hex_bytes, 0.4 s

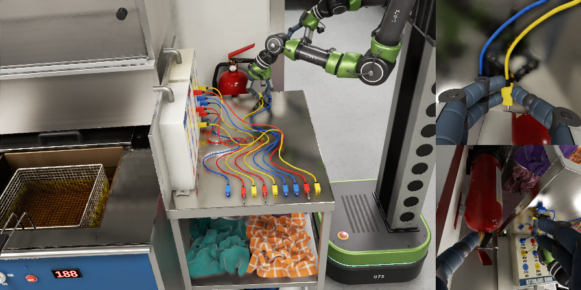R 240 735 1618, -62 73 -29, 42 0 -91, 71, tips 0 -45 145, 12 44 147, -12 44 147. L 92 853 1441, 2 99 16, -100 3 -3, 6, tips 0 11 144, 12 -11 146, -12 -12 146. Base. Camera 878, -5 60 80, 100 9 0

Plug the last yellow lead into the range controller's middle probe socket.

8008008008008008006E180080080080080080080080080084783745F7C77A743BFFF800800800800800800800800800800800800
